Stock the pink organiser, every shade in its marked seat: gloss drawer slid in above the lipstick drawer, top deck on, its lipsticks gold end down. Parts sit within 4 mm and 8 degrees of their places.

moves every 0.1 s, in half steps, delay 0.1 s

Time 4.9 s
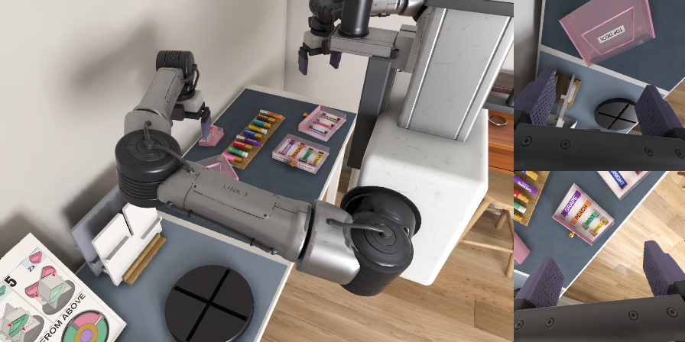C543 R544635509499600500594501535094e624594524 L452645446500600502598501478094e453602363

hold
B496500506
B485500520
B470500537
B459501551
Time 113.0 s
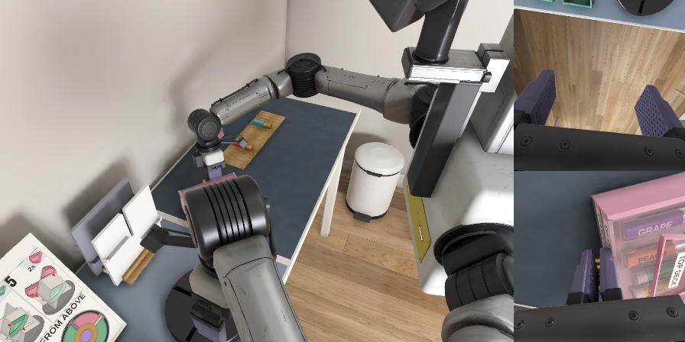C543 R465694449509598481543479412007e532633495 L489620314498600500547500588094e526596244

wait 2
R499500504
R494496513
R489490522
R488482526
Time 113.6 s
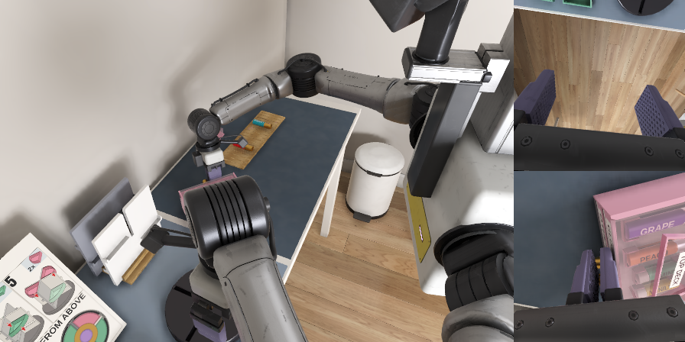C543 R465693450509598481543479412007e532633495 L489620314498600500547500588094e526596244

R490472526502494498500
R495464523504486497500
R498466527507472495500
R501474534511460490540
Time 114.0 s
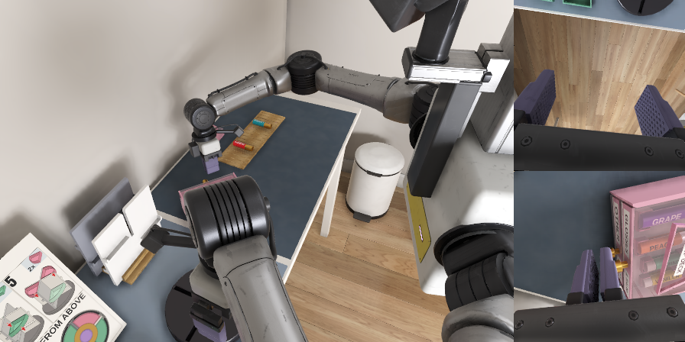C543 R463688455511598483547480414007e532630495 L489620314498600500547500588094e526596244

R502484540514450488540
R501492544517442489540e483480482
R499498549519438491540e488478486
R500500551521438493540
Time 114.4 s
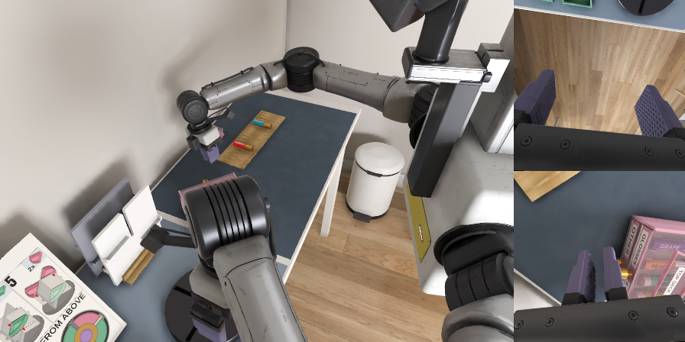C543 R463684464522598499574483435018e529626492 L489620314498600500547500588094e526596244

R498500553521438495540
R498500551522438497540
R496498551522438501538
R494498552523438503500
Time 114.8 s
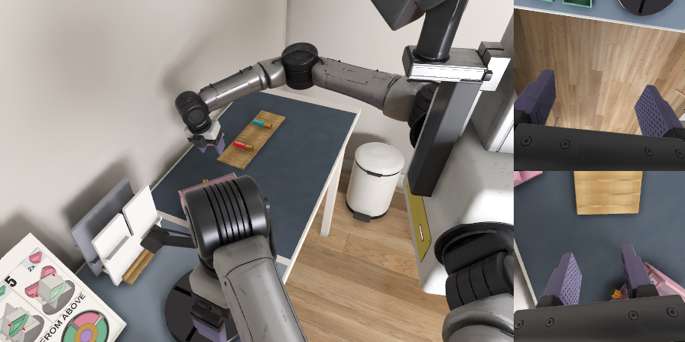C543 R462684476520595525595486473054e528623491 L489620314498600500547500588094e526595244

R494500552521438505500e526484526
R494502552521438507500e531482532
R492504554520438511500e536488537
R490508554518438513500e545494542
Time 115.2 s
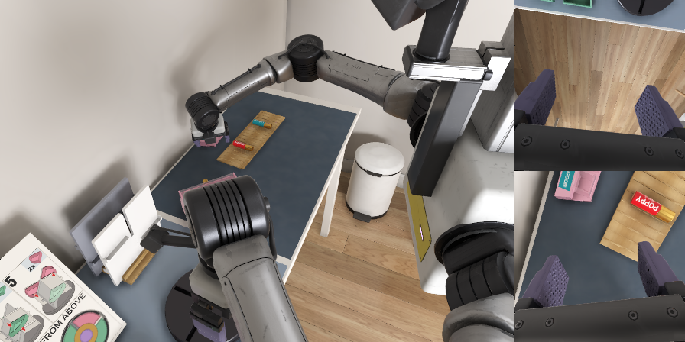C543 R461683487500589546598491518083e533620497 L489620314498600501547500588094e526595244

R488508556517438516500
R491512558517438516500
R491518562513438518500
R490524564511440519500
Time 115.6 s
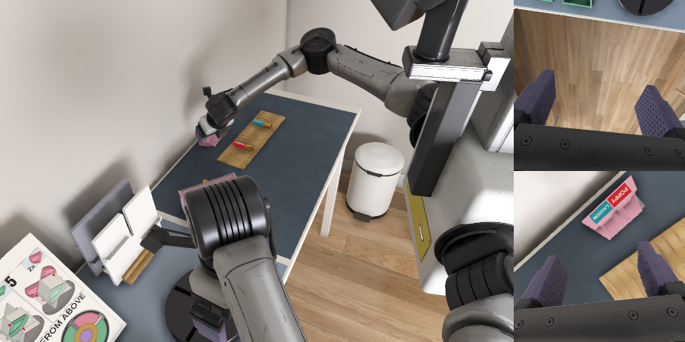C543 R458685499467581549579495561083e544620507 L489620314498600501547500588094e526595244

R490528564509444519500
R491530562505452519500
R495526549502466514500
R499518533501480508500
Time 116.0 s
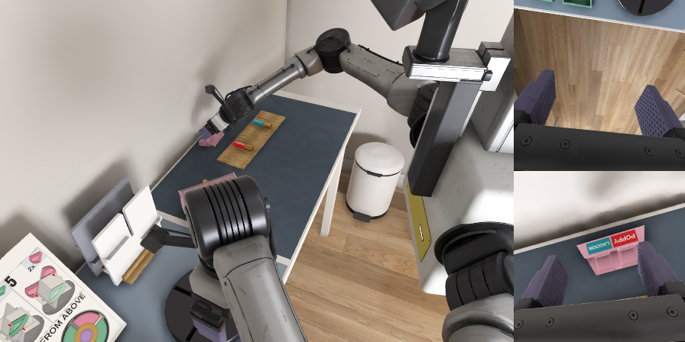C543 R456691513439571534548499588083e557624514 L489620314498600501547500588094e526595244

R498508514501490504500
R499502504
hold
hold
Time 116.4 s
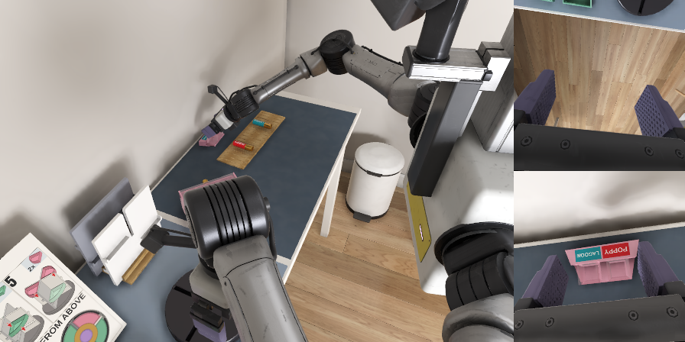C543 R456694517433568528539500592083e559625516 L489620314498600501547500588094e526595244

R500510500
R500520500
R500530500
R500534500
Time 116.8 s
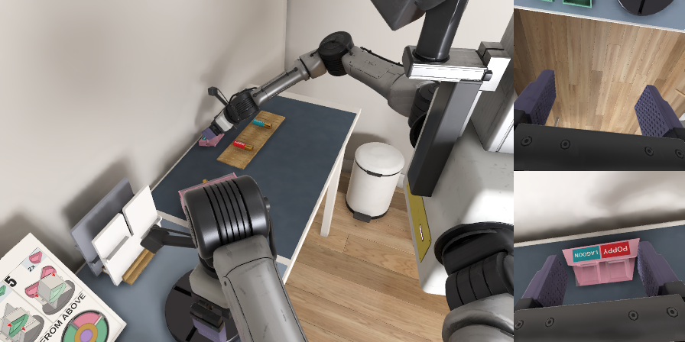C543 R456696517433568529539500592083e559627515 L489620314498600500547500588094e526595244

R500528500
R500518500
R500508500
hold
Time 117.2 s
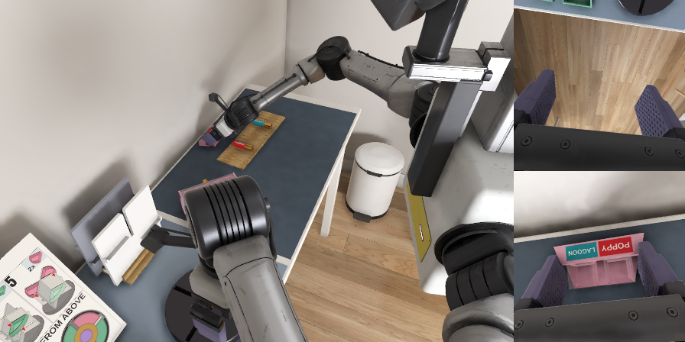C543 R456702517433568529539500592083e557630514 L489620314498600500547500588094e526595244

hold
R500500500498500500480
hold
R500502500
hold
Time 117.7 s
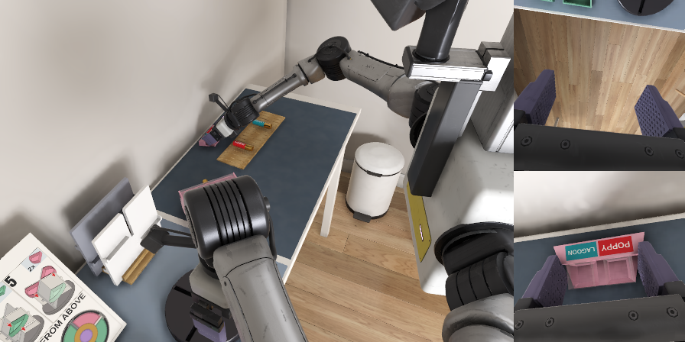C543 R456702517433569528539501592083e558630514 L489620314498600500547500588094e526595244

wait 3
R500500500500500500491
hold
hold
R500490498
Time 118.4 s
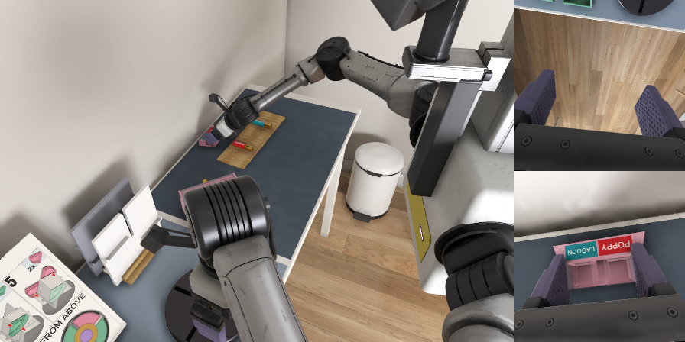C543 R456702517433569528539500592069e557630514 L489620314498600500547500588094e526595244

R501478494500502500500
R501464480500506502500e503480504
R504454463502508500500
R507454438502514500500
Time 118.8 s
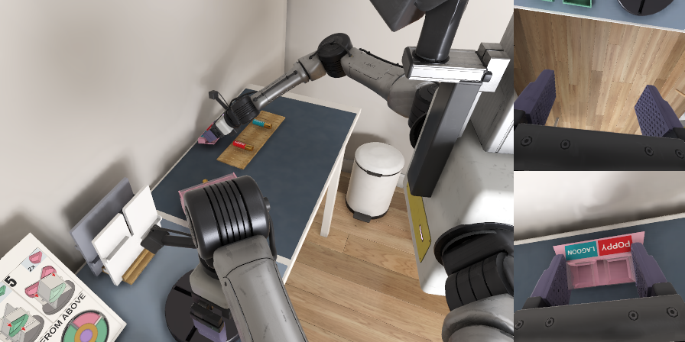C543 R456697514433568530542500591069e558628515 L489620314498600500547500588094e526596244

R508460420500520500500
R510466405498522500500
R511468401500522500500
R511468401500522500500
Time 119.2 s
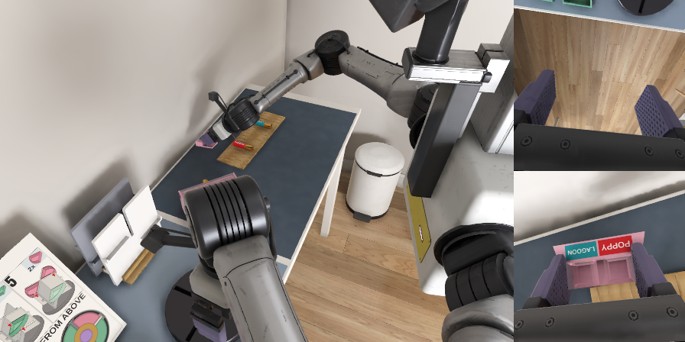C543 R459688496438568539554500584069e555625513 L489620314498600500547500588094e526596244

R511468399500522500500e444490464
R511472397500524498500e437486457
R511472397500524500500e434490449
R511476401500522500500e435496445
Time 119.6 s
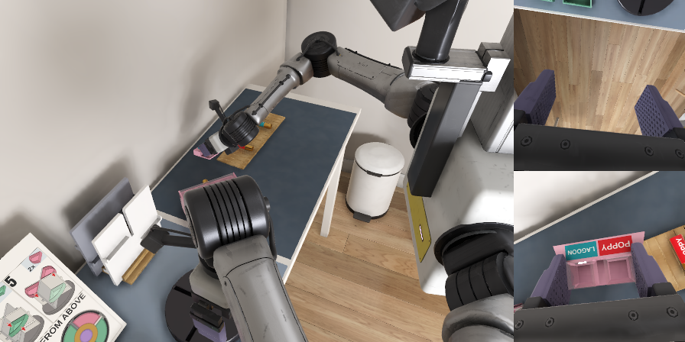C543 R461681474446568550568500573069e544622506 L489620314498600500547500588094e526596244

R511478403500522498500e436498441
R511486403500522498500e435502433
R512490405500522500500
R510496407500520500500
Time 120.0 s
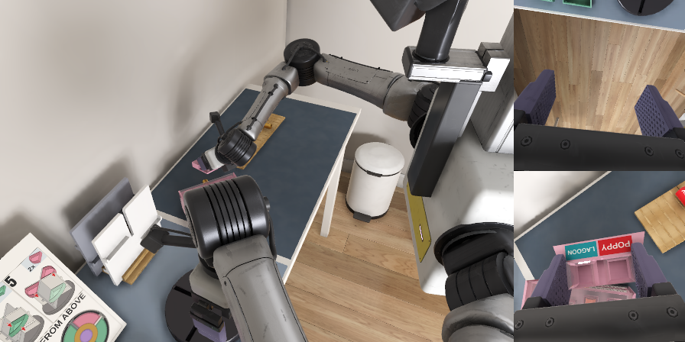C543 R464677453456569558579500561069e530622493 L489620314498600500547500588094e526596244

R511500411500520500500
R511504415500518500500e452494424
R509506424500516500500e456474424
R506504445500512500500e468470438 Le500500500
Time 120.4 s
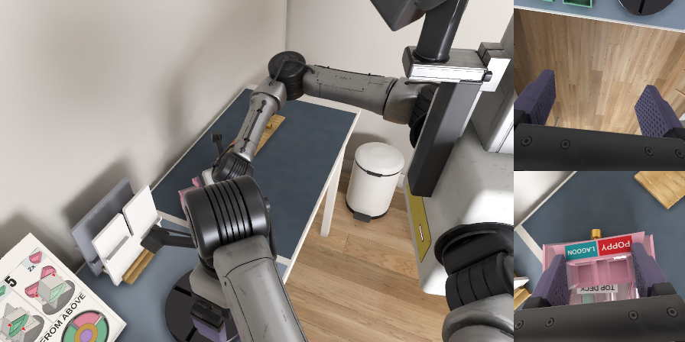C543 R467677434464568564587500549069e518623477 L489620314498600500547500588094e526596244

R505502465500508500500e481472458
R504502483e490484477
R501500496498502500500
hold
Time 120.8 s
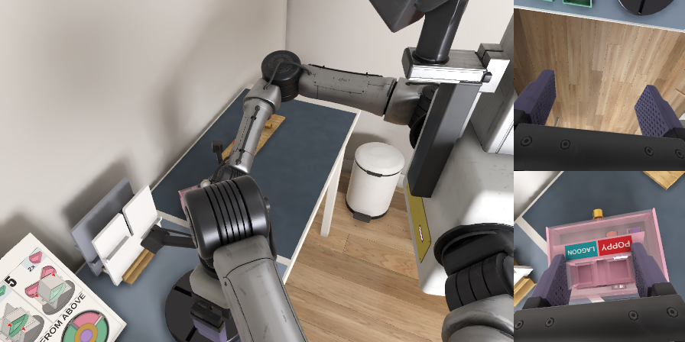C543 R468678427468568565590500544069e513618467 L489620314498600500547500588094e526596244

hold
R500504500
R500508498e497490490
R500512498e497488490
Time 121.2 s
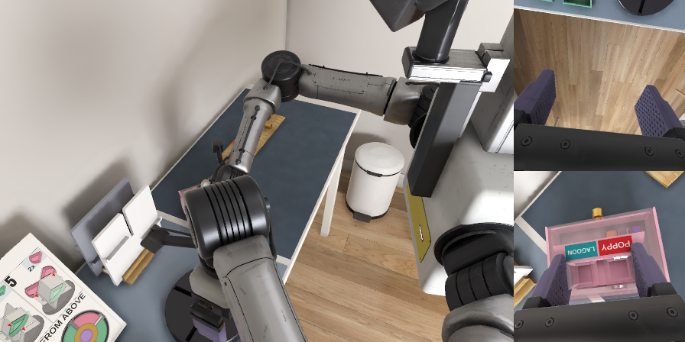C543 R468679427468569565590501544069e513618467 L489620314498600500547500588094e526596244

R500514500e497492490
R500516500
R500512500
R500508500
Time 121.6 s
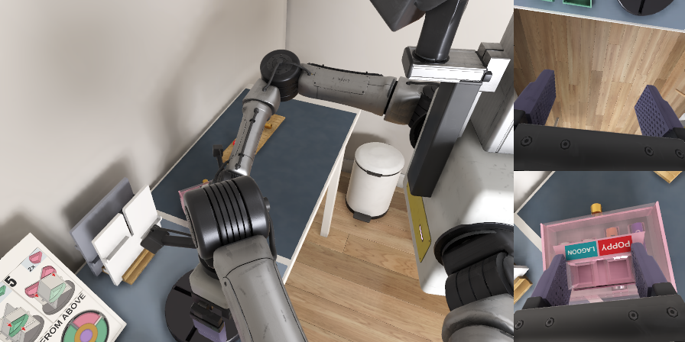C543 R468682427468569565590500544069e513617465 L489620314498600500547500588094e526596244

R498506500
hold
hold
hold
R500500500500500500510
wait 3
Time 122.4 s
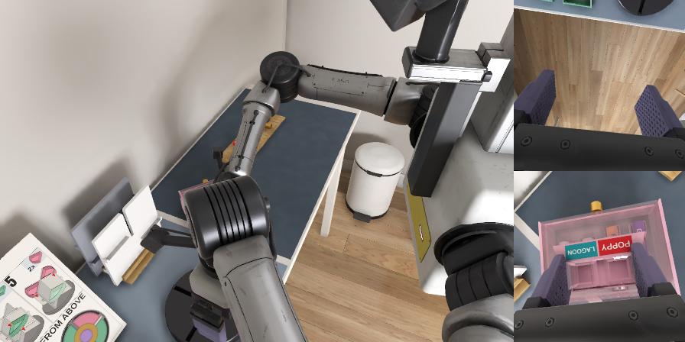C543 R467683427468569565590501544069e513618465 L489620314498600500547500588094e526596244

hold
hold
R500496500
R500486500
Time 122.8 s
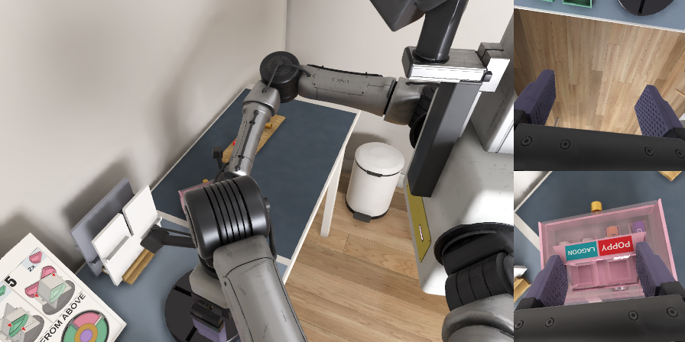C543 R467683427468569565590501544079e513618465 L489620314498600500547500588094e526596244

R500472500
R500458500
R501448506500500498500
R504442516500498498500e513454518
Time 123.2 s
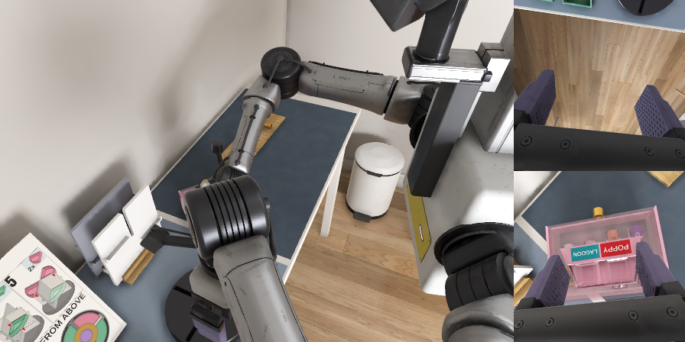C543 R467677427468569565590501544079e513614466 L489620314498600500547500588094e526596244

R507446531496496499460e524444535
R512458553491494495460
R518472576489492494460
R520486592487488492460
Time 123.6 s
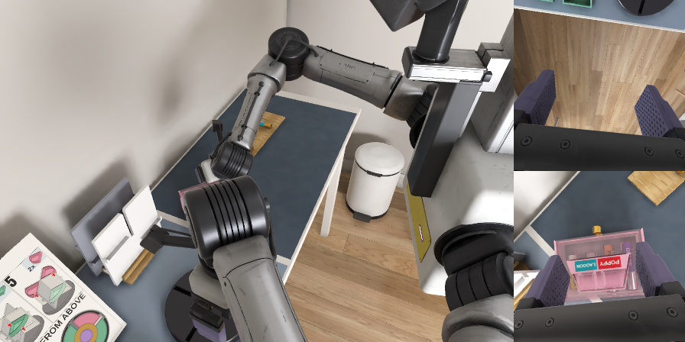C543 R469666434467572562589500546077e518605474 L489620314498600501547500588094e526596244

R521498600487486492460
R524502604486486490500
R524502606486488490500e589502590
R524502604486488490500e589502577
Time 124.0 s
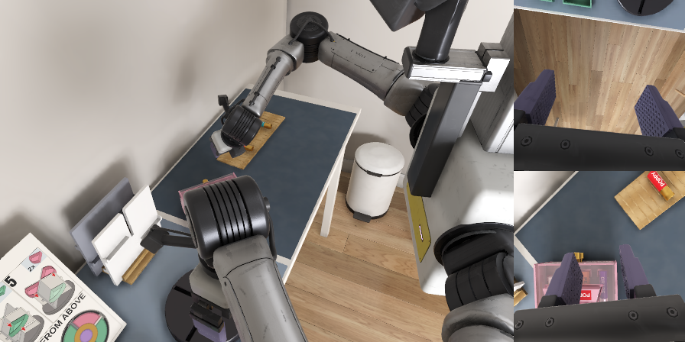C543 R473664452467579552584500554046e534604496 L489620314498600501547500588094e526596244

R524502604486486490500e592508571
R524502604486486490500
R526502603486488490500
R524502604486488490500
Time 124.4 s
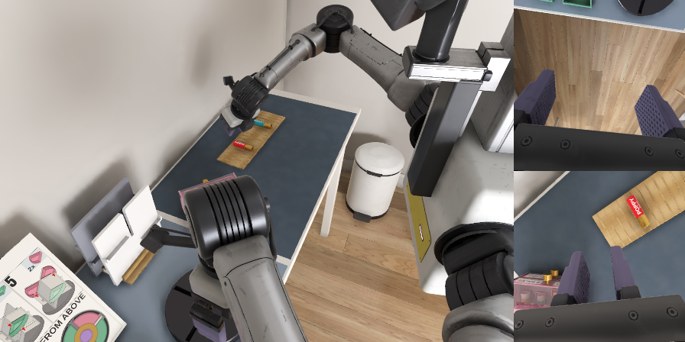C543 R479665478469587538577500563028e554606512 L489620314498600501547500588094e526595244

R524502604488486488500
R524500604488486488500
R526500603488486488500e558508520
R526502603488486488500
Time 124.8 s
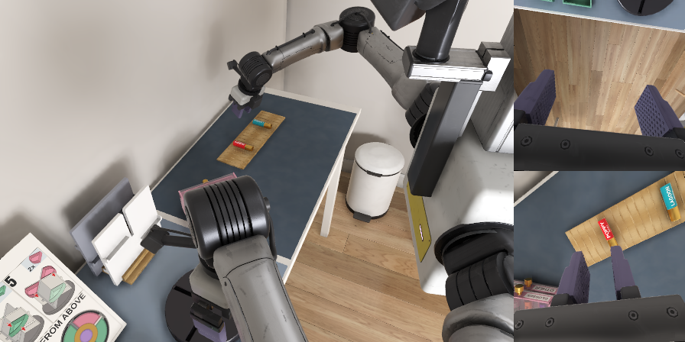C543 R484665501474593526571500571028e571610520 L489620314498600501547500588094e526596244

R524506604490486487500
R525516599490486485500
R523530587487486484500
R520546576487484484500
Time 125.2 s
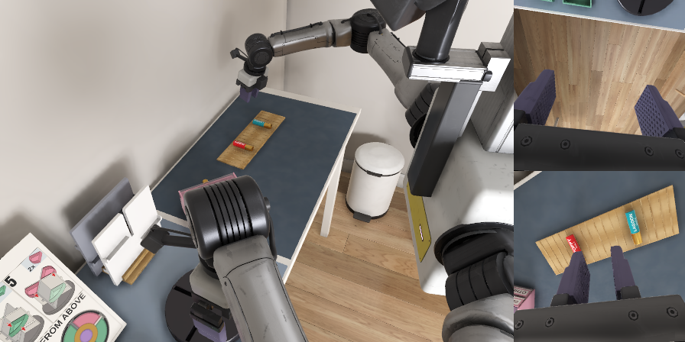C543 R490667523481597515563500578028e580613522 L489620314498600501547500588094e526596244

R515564556490484485500
R512578537492486485500e473518494
R509584519492488485500e464516491
R503582508494488489500
